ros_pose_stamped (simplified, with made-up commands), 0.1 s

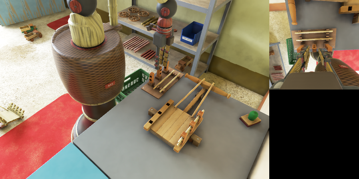R 327 228 103, 0 1 -100, 19 -98 0, 36. Base. Camera 856 -344 689, -56 43 -71, 61 79 0
pose: {position: {x: 0.3268, y: 0.2277, z: 0.1027}, orientation: {x: -0.995, y: -0.097, z: -0.001, w: 0.002}}
gripper: {position: 0.0359}
base: {forward: 0.0000, left: 0.0000, turn_left: 0.000}

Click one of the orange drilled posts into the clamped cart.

pose: {position: {x: 0.3275, y: 0.2281, z: 0.0809}, orientation: {x: -0.995, y: -0.097, z: -0.001, w: 0.003}}
gripper: {position: 0.0279}
